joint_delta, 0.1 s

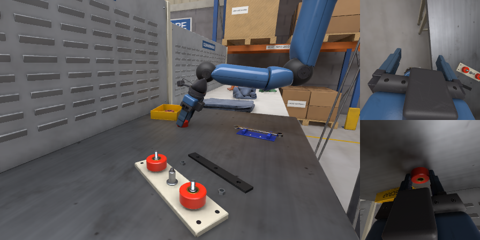R joints 22 0 96 -11 -74 -154, 473 -419 21, 28 -31 -91, 74 67 0, 47. L joints 28 8 137 0 -115 5, 444 407 284, 45 24 -86, 53 -85 4, 94. Torso joints 785. Base. Camera 722 308 248, -29 -91 -28, -95 31 0

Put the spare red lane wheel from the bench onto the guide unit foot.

R500499502500499500490 B500500500
